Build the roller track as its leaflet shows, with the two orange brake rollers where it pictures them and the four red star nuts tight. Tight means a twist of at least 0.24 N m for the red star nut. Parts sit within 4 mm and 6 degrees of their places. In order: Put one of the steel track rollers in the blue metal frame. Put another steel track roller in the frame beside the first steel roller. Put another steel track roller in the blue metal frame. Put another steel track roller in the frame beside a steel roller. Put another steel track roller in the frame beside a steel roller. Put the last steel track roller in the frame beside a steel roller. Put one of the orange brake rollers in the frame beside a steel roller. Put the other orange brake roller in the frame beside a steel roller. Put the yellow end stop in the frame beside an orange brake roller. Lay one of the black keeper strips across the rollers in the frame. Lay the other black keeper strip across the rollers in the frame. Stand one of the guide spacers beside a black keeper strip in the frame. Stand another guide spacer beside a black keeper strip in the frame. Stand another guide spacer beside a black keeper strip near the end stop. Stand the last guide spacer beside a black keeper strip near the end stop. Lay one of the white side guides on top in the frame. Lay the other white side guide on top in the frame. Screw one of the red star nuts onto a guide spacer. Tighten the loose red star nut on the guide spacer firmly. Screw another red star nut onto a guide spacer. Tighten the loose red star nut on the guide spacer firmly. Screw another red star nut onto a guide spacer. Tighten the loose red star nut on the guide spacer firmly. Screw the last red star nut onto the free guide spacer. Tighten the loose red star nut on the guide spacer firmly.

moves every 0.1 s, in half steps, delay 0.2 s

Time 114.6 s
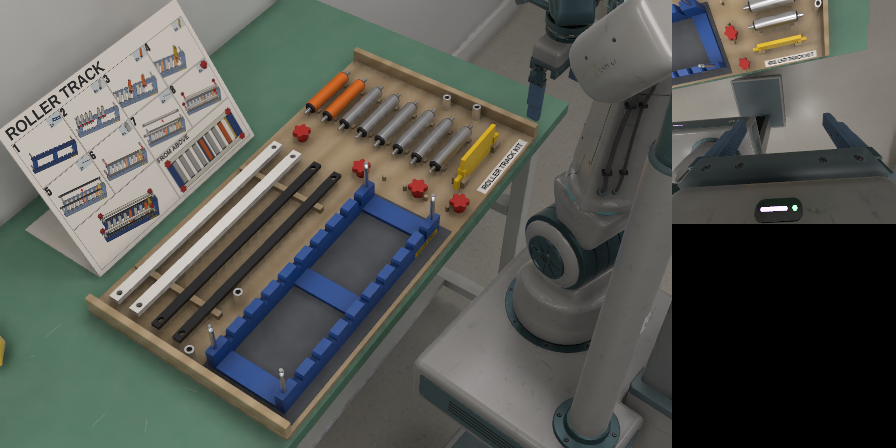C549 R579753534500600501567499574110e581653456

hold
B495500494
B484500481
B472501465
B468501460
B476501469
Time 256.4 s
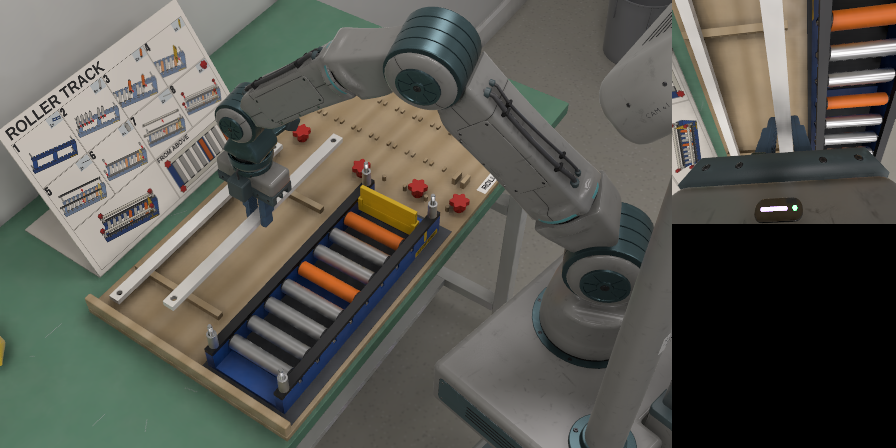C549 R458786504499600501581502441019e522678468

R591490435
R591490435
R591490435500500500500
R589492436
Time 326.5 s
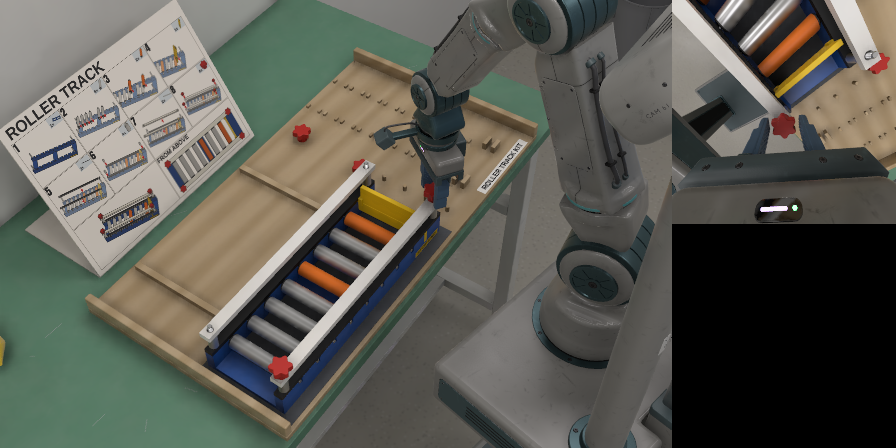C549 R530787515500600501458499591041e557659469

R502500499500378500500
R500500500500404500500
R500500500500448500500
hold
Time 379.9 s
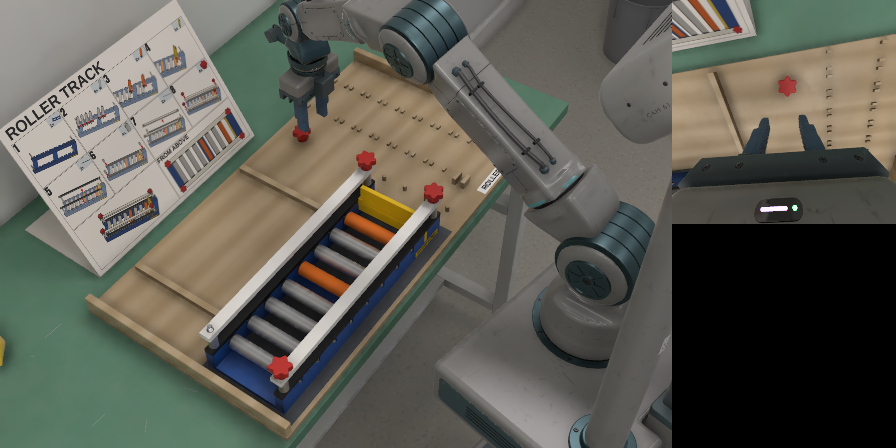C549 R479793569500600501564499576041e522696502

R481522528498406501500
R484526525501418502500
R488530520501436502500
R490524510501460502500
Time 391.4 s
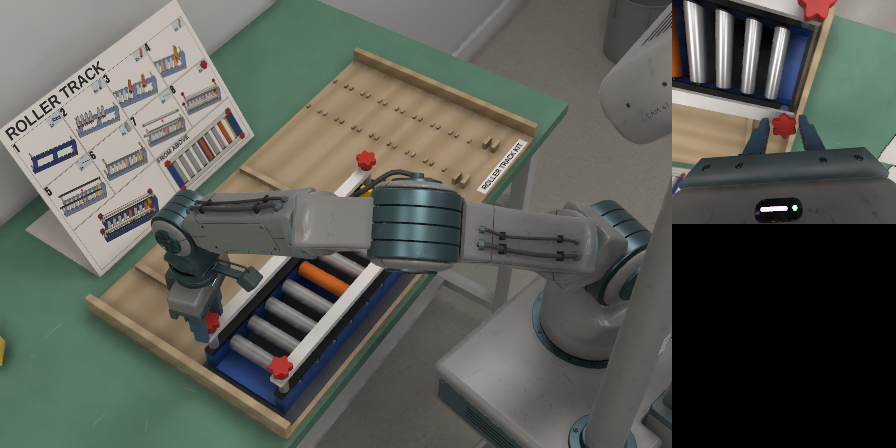C549 R441787452499600500469500405041e514692416

R500498500500380500500
R500498500500380500500
R500498500500380500500
R501500502500378500500
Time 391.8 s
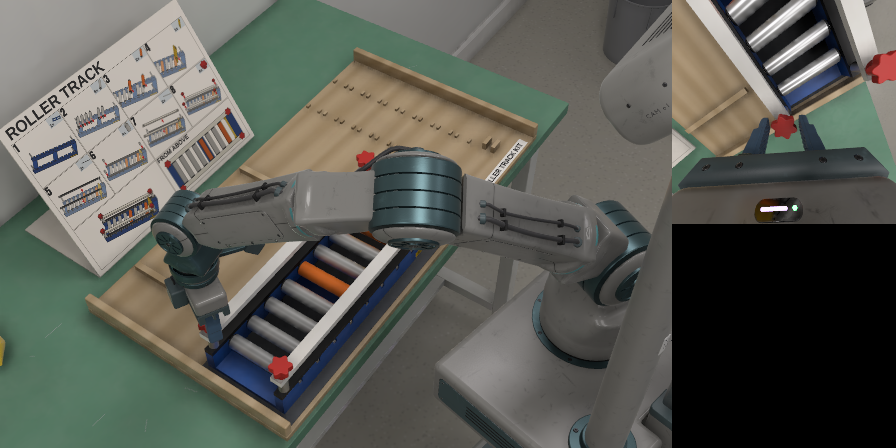C549 R441787452499600500553501415041e514688422

R500500500500378500500
R500500500500380500500
R500498500500380500500
R501498502500380500500
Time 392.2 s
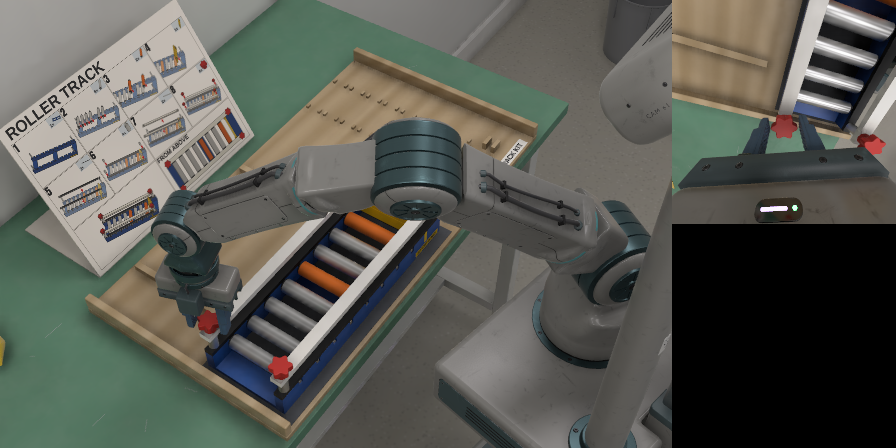C549 R441787452500600501596501473041e515685430

R501500502500378500500e501492534
R500500500500378500500
R502500499499378498500
R500498500499380498500
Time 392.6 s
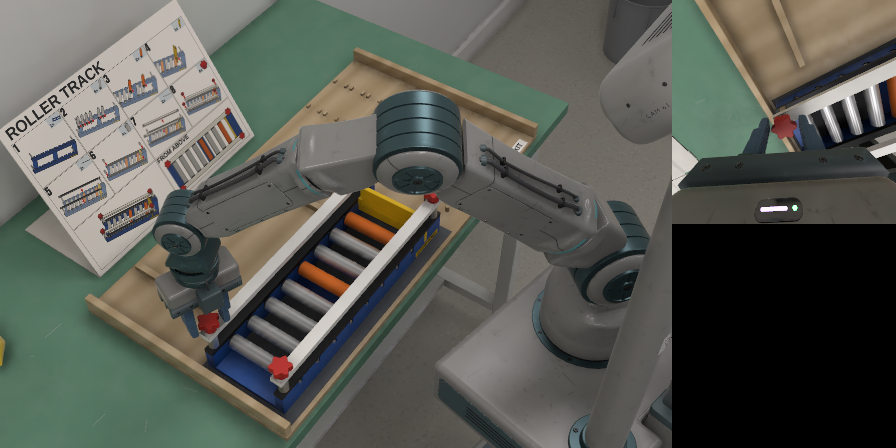C549 R441787452499600501579500562041e516682438

R501500502500380500500
R500500500500380500500
R500500500500378500500
R498500501500378500500e500498533
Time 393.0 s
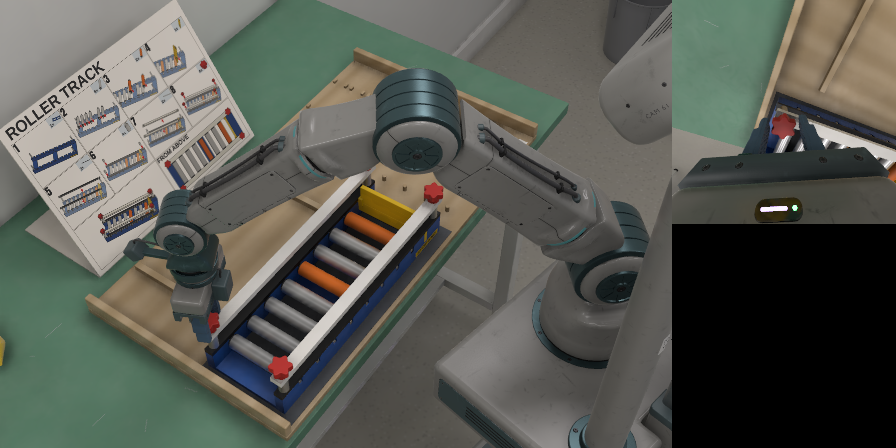C549 R441787452499600501507499600041e516681445

R500500500500380500500
R502500499500380500500
R500500500500380500500
R501500502500378500500
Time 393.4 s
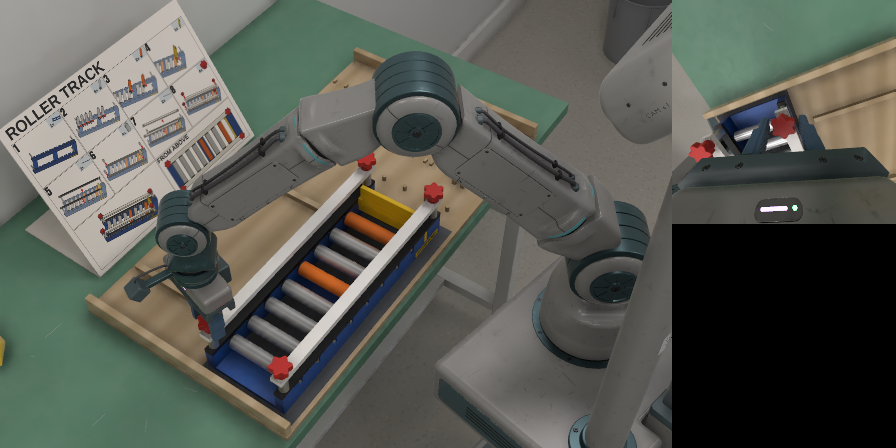C549 R441787452499600501431499572041e516681452

R500498500500380500500
R500498500500380500500
R500500500500380500500e499508534
R501500502499378498500
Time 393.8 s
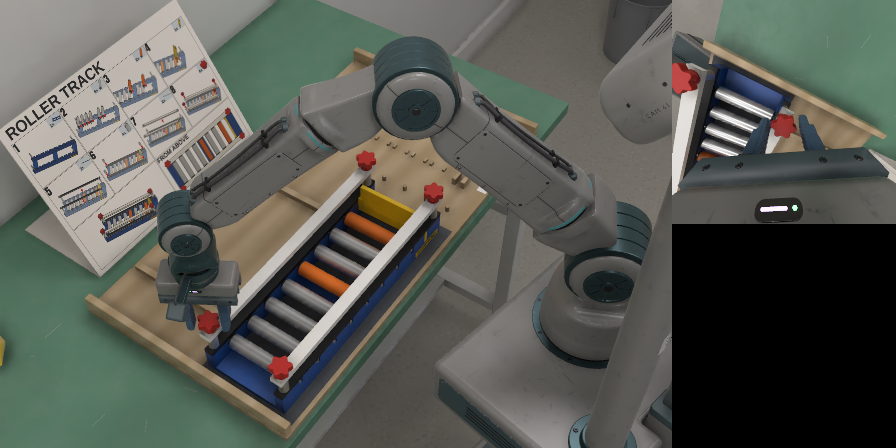C549 R441787452499600501400499497041e516682460

R502500499499378498500
R500500500500380500500
R500500500498404501500
R500500500498448501500
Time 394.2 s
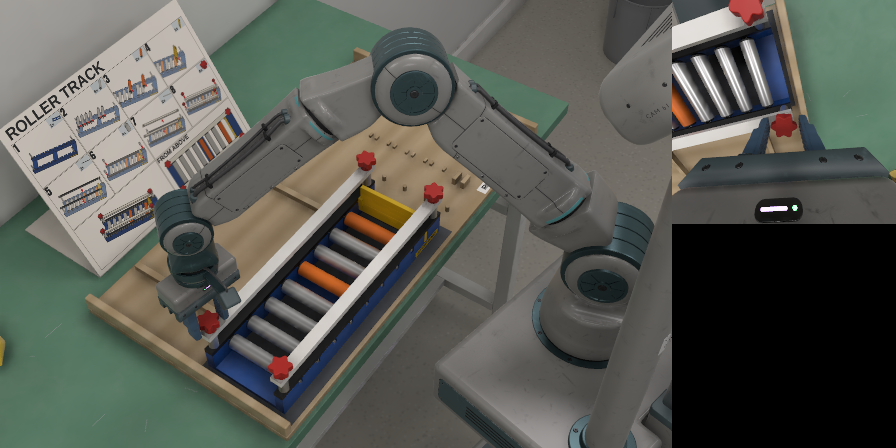C549 R441787452500600500436500423041e515684468

hold
hold
hold
R501500502500500500460
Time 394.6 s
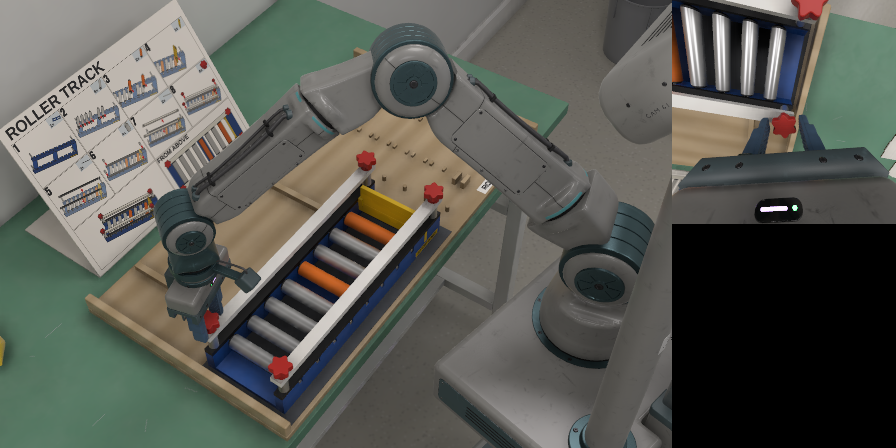C549 R441787452499600500464500407041e515685472

hold
hold
hold
R500500500500526500500
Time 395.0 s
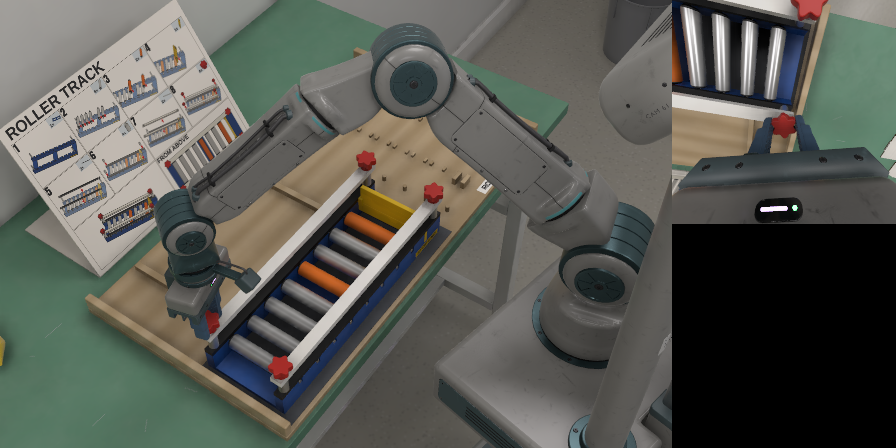C549 R441787452499600500464500407032e515685472

R500500500500570500500
R500500500500606500500e501486459
R500500500502620499500
R500500500502622499500
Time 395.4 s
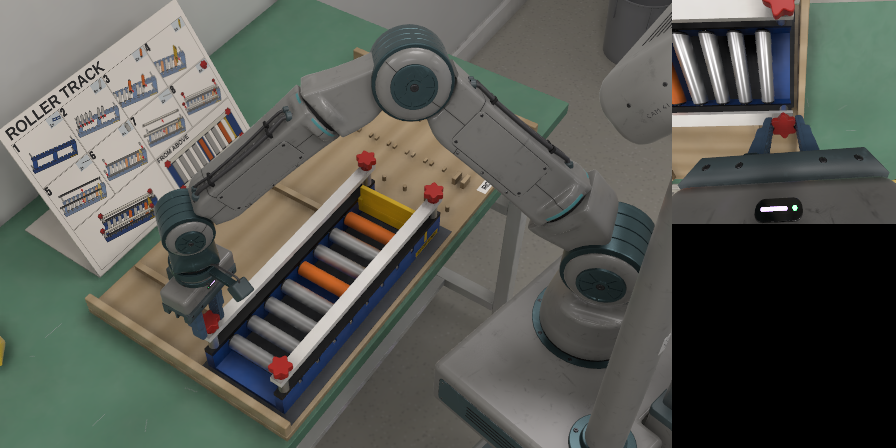C549 R441787452499600500438500421031e515684470

R500500500500620500500
R500500500500620500500
R500500500500622500500
R500500500500622500500
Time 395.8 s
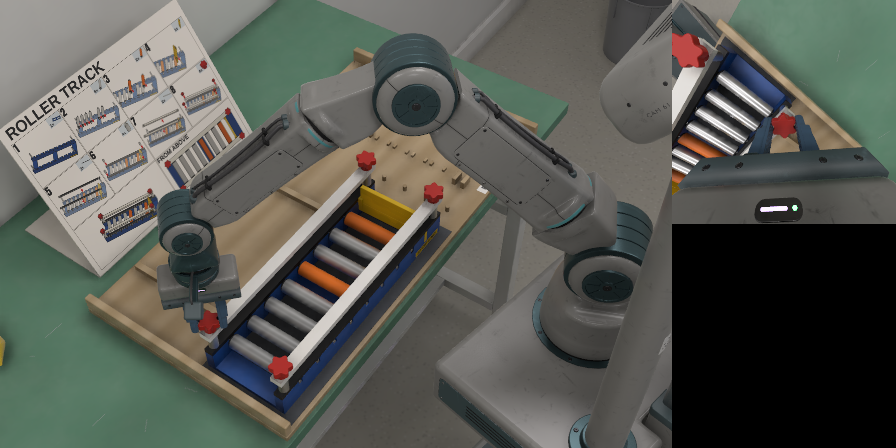C549 R441787452499600500400499493031e516682462

R500500500500622500500
R500500500500620500500
R500500500500620500500
R498500501500620500500
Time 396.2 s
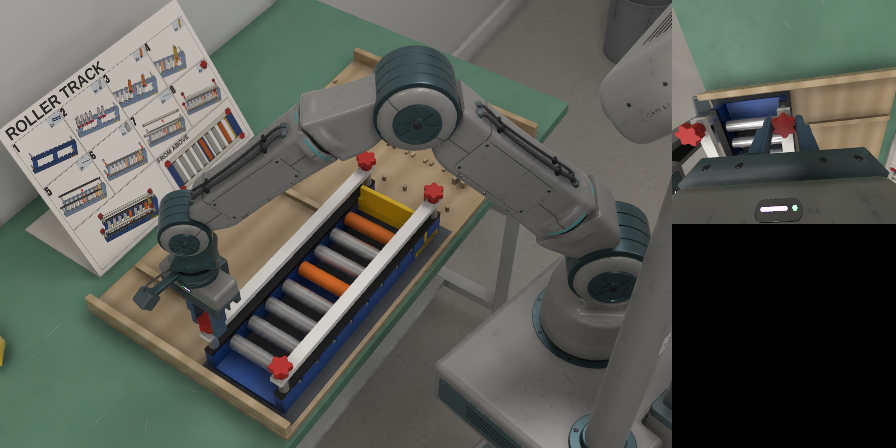C549 R441787452499600501421499562031e516681455

R498500501500622500500e498504458
R498500501500622500500
R498500501500622500500
R498500501500622500500
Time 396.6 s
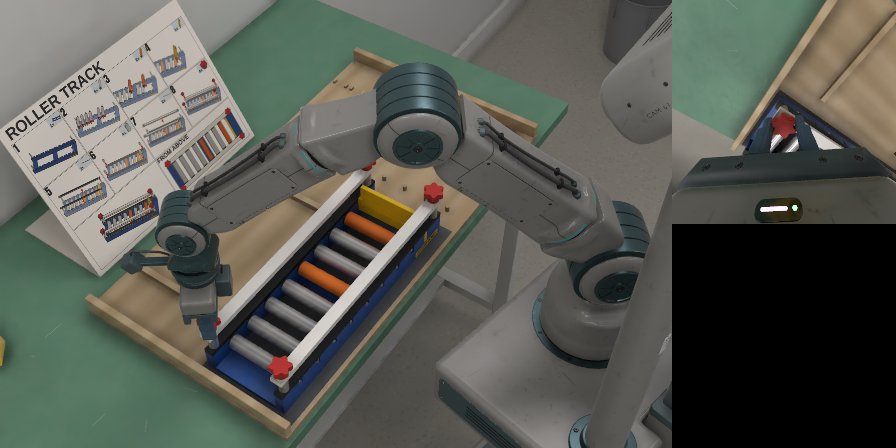C549 R442787452499600501503499600031e516681447

R498500501500622500500
R498500501500620500500
R498500501500620500500
R498500501500620500500e498512458
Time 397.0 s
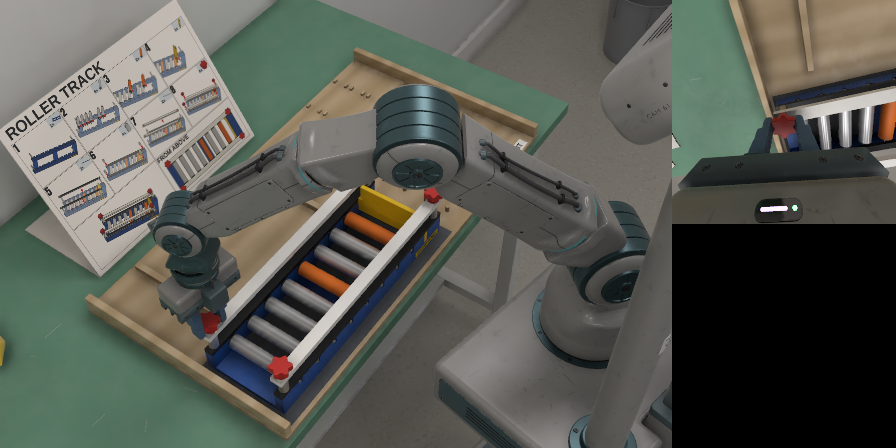C549 R441787452500600501577500564031e515682440

R498500501500622500500
R498500501500622500500
R500500503500622500500
R500500503500622500500
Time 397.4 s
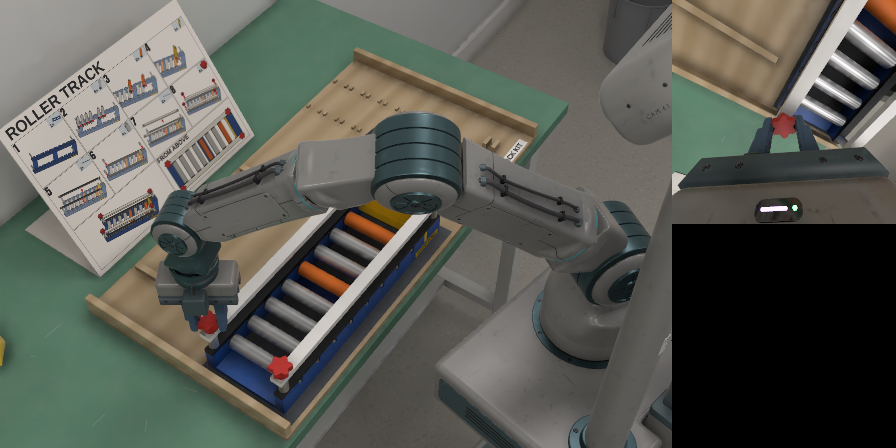C549 R441787452500600500599500486031e515684432

R501500502500620500500
R501500502500620500500
R501500502500622500500e497524457
R501500502500622500500
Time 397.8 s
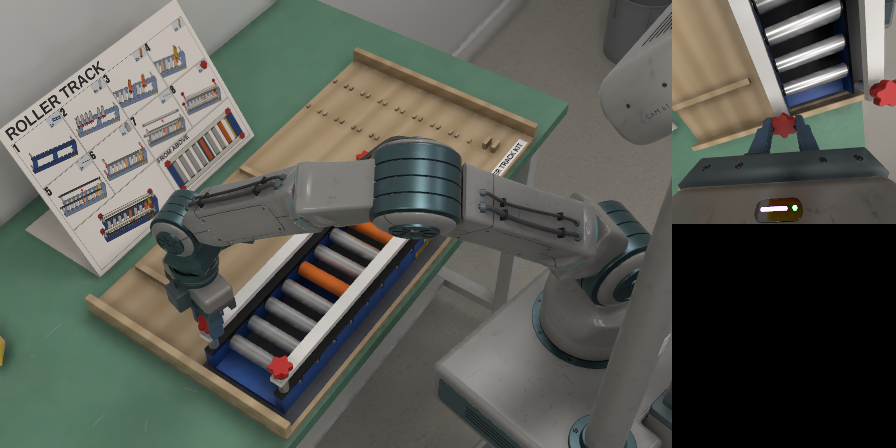C549 R441787452499600500556500417031e515687425

R501500502502622499500
R501500502500596500500
R501500502500552500500
hold
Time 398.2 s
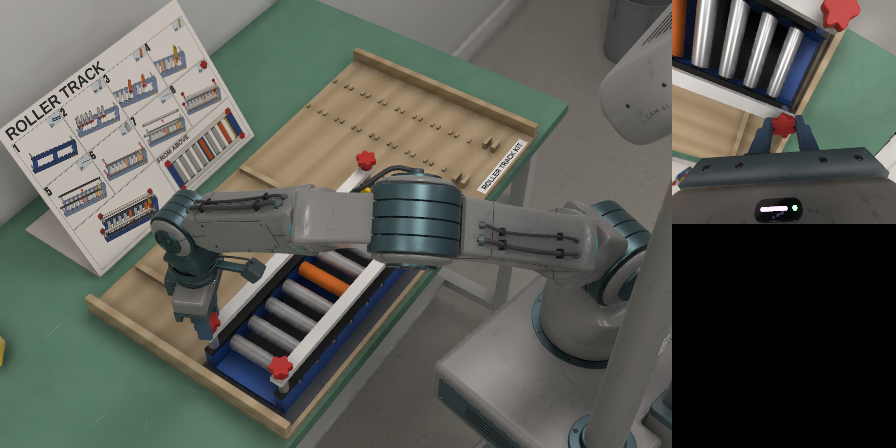C549 R441787452499600500476500403031e514692417

hold
hold
R500500500500500500515
R500500500500500500510
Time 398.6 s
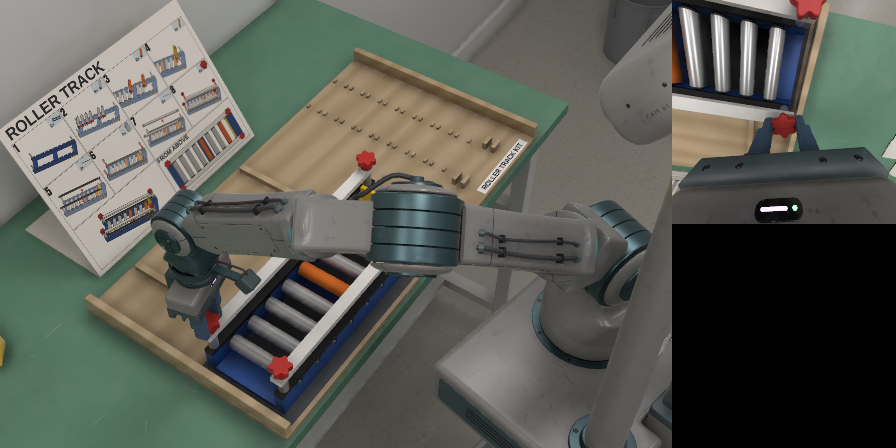C549 R441787452499600500464500407031e514693415

hold
hold
R501500502500474500500
R501500502500430500500
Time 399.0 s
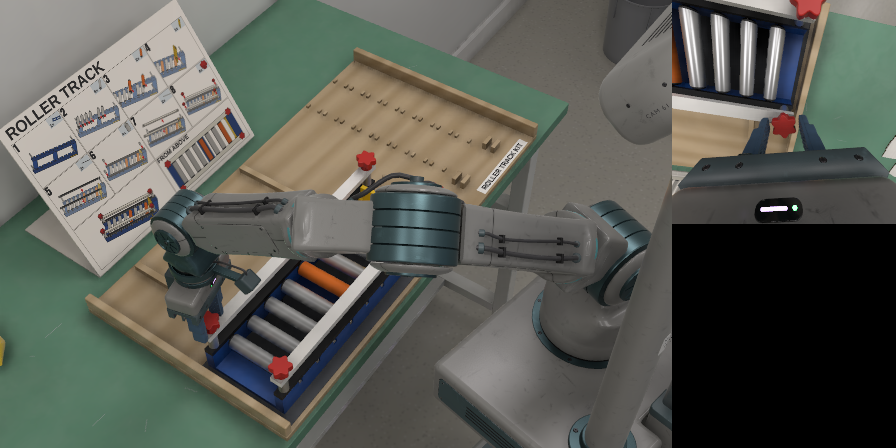C549 R441787452499600500464500407041e514693415

R501498502500394500500
R500498500500380500500
R500498500500378500500e502480532
R500500500500378500500
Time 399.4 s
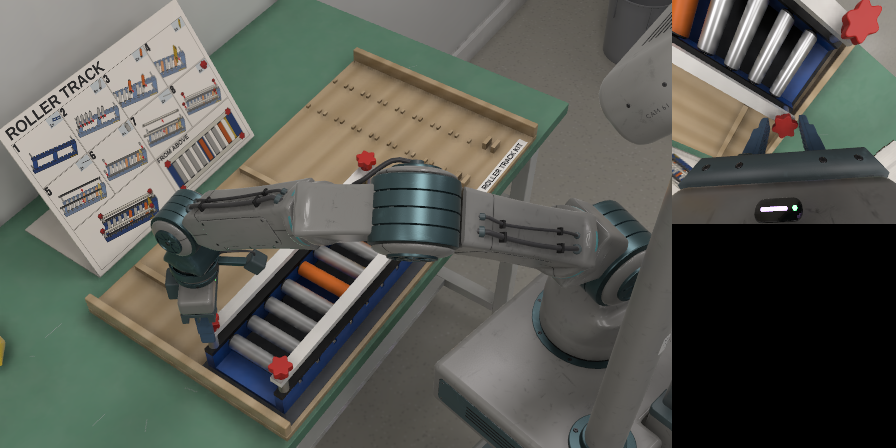C549 R441787452499600500514500401041e514690419

R502500499500380500500
R502500499500380500500
R500500500500380500500
R500500500500378500500
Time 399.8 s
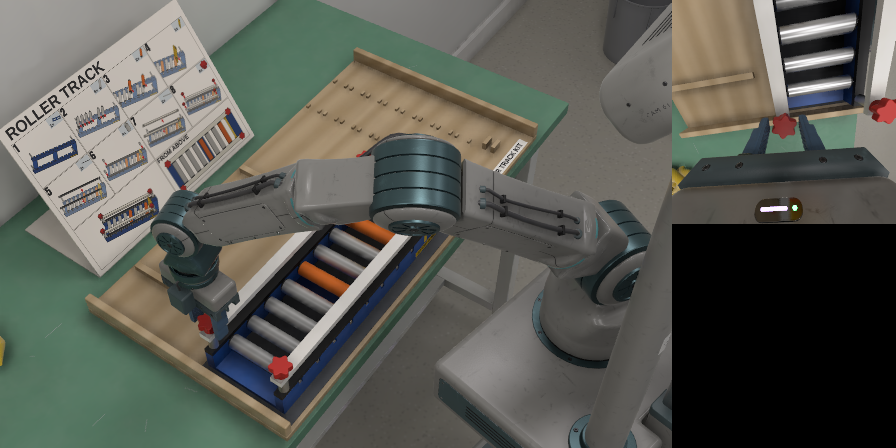C549 R441787452500600501583501444041e515686426

R498498501500378500500
R501498502500380500500
R500500500500380500500
R500500500499380498500e501494534
